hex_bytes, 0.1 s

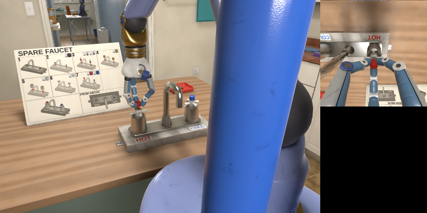R -74 309 721, 0 100 0, -99 0 14, 13, tips 0 -15 146, 13 8 146, -12 7 146. Base. Camera 1290, 0 41 91, 100 1 0

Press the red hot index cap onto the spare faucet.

80180181C800800800FF2800800800800800800800800800800800800
